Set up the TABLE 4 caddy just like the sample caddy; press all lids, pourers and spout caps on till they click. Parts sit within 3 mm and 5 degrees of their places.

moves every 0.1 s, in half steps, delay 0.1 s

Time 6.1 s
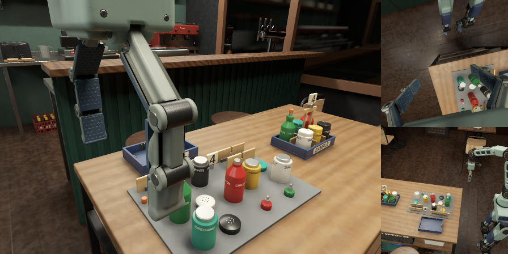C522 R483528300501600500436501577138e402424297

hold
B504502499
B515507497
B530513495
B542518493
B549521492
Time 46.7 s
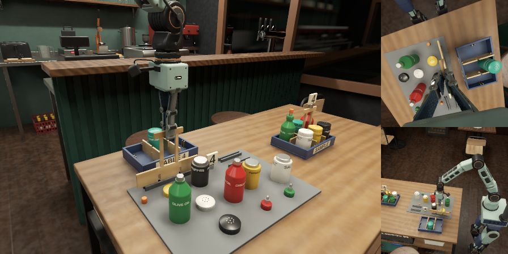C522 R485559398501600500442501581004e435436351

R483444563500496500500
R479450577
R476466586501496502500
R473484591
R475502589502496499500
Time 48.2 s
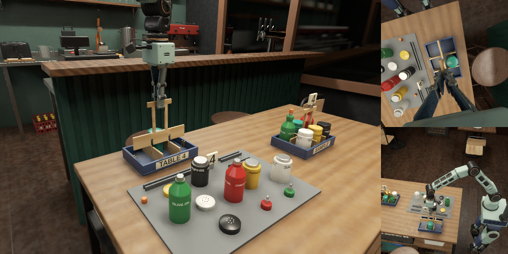C522 R475551435501600500438500578004e433443366

R502512499
hold
R500502500
hold
hold
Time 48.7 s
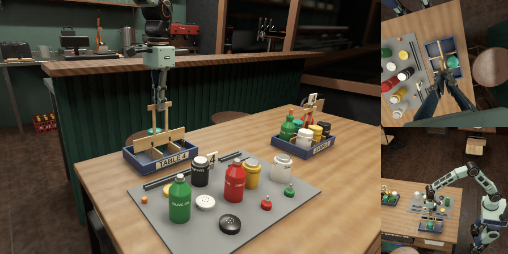C522 R475553435501600500438500578004e434444367

R500510500498498501500
R500520500
R500524500
R499522498
hold
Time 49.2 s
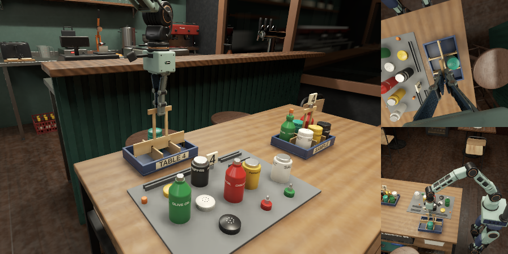C522 R475557435500600499437501578004e435445369

R500504500
hold
hold
R500510500
R500520500502500499500
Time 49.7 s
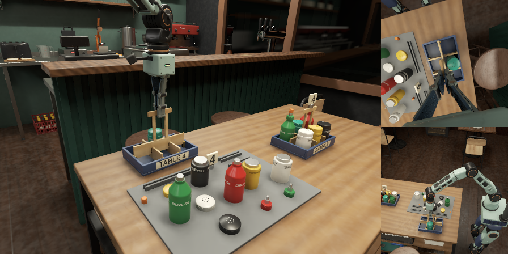C522 R475558435500600500437501578004e435446369

R500524500
R500518500
R500512500
R500504500500500500516
hold
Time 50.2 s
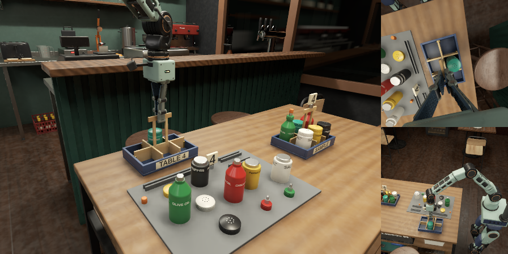C522 R475563435501600500437500578004e436447370

hold
R500500500
hold
hold
R500480500
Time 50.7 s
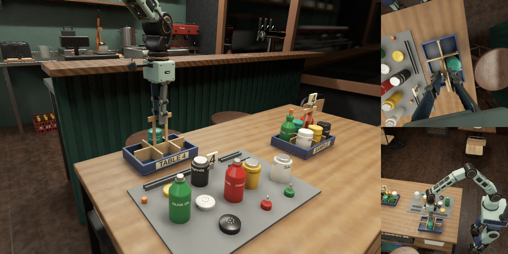C522 R475563435501600500437500578022e436447370

R500456500
R500432500
R503418495500496500540
R507418477500488500540
R511428458502480499540
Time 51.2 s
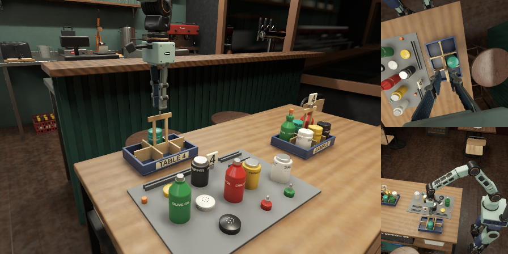C522 R475548434501600501435500576025e433443366

R514454441502472499534
R519480430501466497500
R522510427501464497500
R520532428501464497500
R520544426504464499500
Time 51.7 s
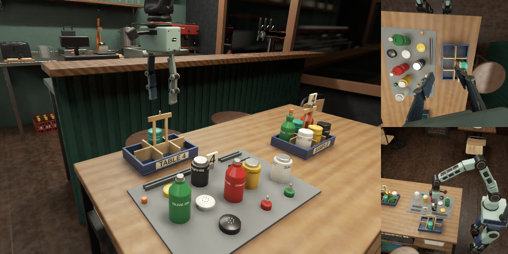C522 R479540419502600503418500557063e430434352

R520546426504464499500
R522546425504464499500
R521550423502464499500
R520556426502464499500
R519562430504466499500
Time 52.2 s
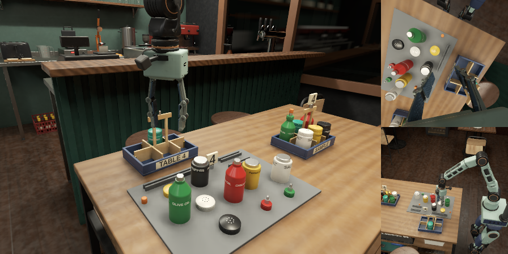C522 R486555396502600507403500523063e433432343

R516576442504472499500
R512590454502478499500
R507598470500486500500
R505596484499492498500
R501578491
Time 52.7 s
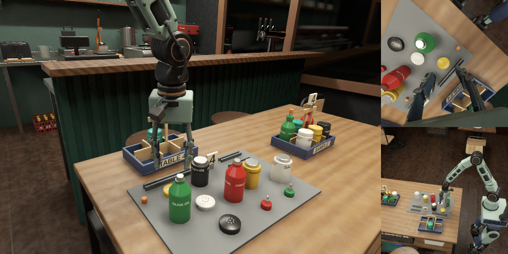C522 R489578384500600510400500502063e446438340

R499550498
R497526499
hold
hold
hold
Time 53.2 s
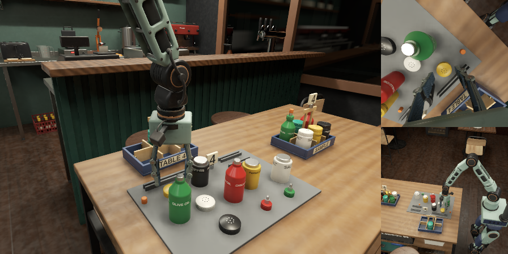C522 R489588383501600510400500501063e453445343

R501512502
R501522502
R501528502
R500524500
R500514500
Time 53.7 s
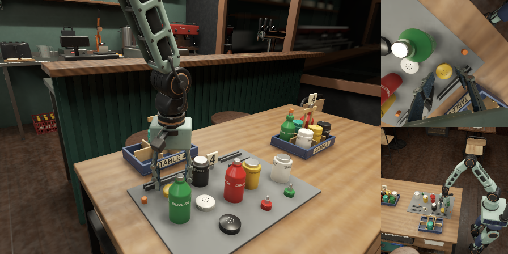C522 R489592383500600510400500501063e455447345

hold
hold
R500500500502500499473
R500500500
hold
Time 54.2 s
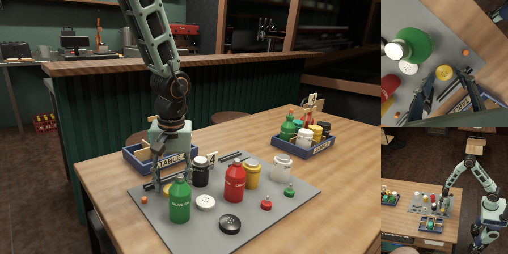C522 R489593383501599510400501501060e456448345

hold
hold
hold
hold
hold
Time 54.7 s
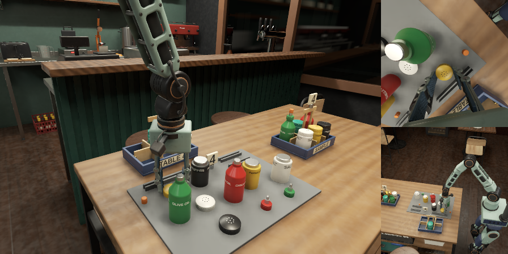C522 R489593383501599510400501501048e456448345

R504480501
R511458503
R522432503
R534416508
R550410511
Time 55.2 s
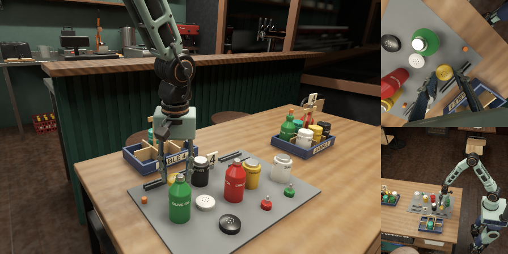C522 R493582384501599510400501501048e453444342

R561418513
R577436516
R590454518
R597462520
R599468520
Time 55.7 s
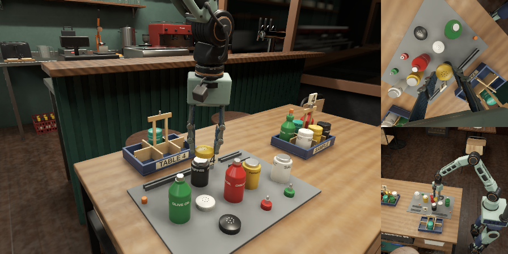C522 R513564388500599510400500501048e453443339

R595484519
R593504520
R586532518
R577552516
R557552513
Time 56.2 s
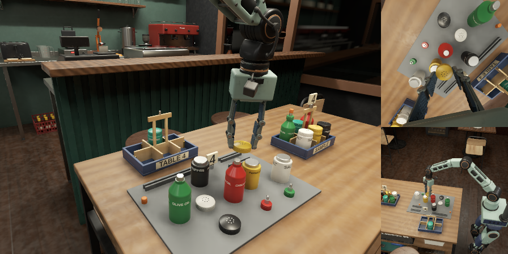C522 R537565393500600510400500501048e467458343

R537540509
R518520504
hold
hold
hold
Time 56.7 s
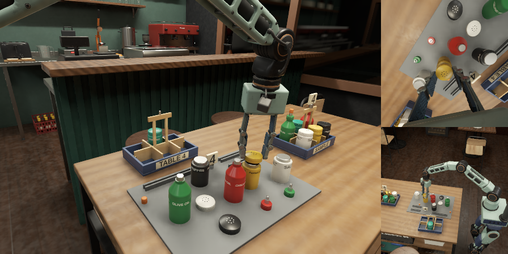C522 R544572394501599510400501501048e473469346

R497510499
R497520499501500502500
R498524501
R501522502
R500518500
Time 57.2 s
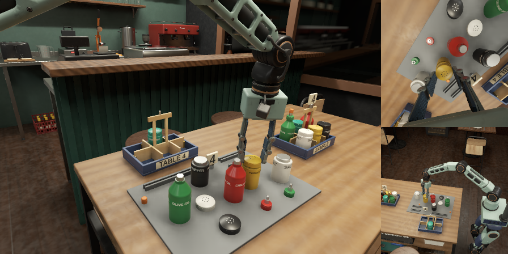C522 R544576394500599510400500501048e474471346

R500520500
R500526500
R500532500
hold
hold
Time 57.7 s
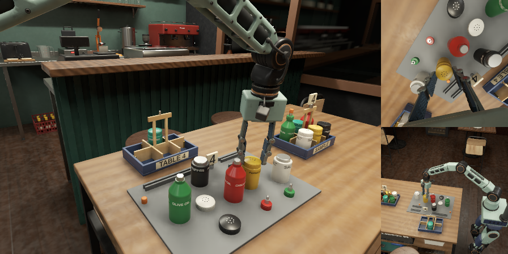C522 R544576394501599511400501501048e474472347

R500518500
R500504500
R500486500
R497468499
R500458500
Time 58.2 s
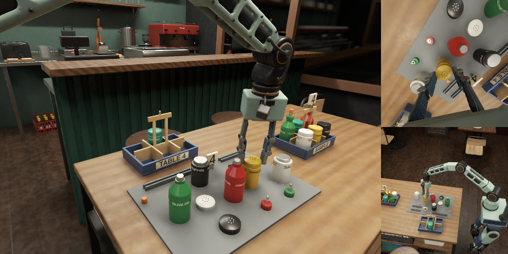C522 R544575394500599510400500501048e474471346

R500464500
R500480500
hold
hold
hold
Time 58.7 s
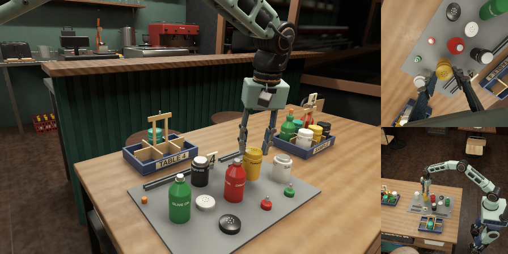C522 R544569394500599510400500501048e472468346

R488486508500496500500
R472470516500494500500
R450458527500488500500
R432454535500484500500
R419454542500482500500
